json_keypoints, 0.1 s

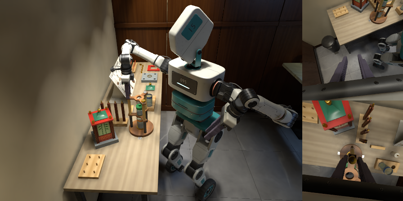R 375 -277 298, 1 -2 -100, -70 -71 1, 36. L 361 349 368, 25 -43 -87, -86 -50 0, 36. Base. Camera 1027 742 1060, -53 -64 -56, -76 65 -3
{"right": {"points": [374.0, -275.3, 417.6, 394.6, -257.4, 297.5, 355.3, -297.4, 297.9]}, "left": {"points": [330.5, 400.8, 471.7, 336.6, 335.2, 367.6, 384.9, 363.3, 367.8]}, "base": [0.0, 0.0, 0.000]}

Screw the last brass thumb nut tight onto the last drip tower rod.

{"right": {"points": [373.6, -275.5, 428.6, 391.0, -254.5, 308.5, 358.9, -300.4, 308.9]}, "left": {"points": [330.4, 400.8, 471.9, 336.5, 335.3, 367.8, 384.9, 363.3, 368.0]}}
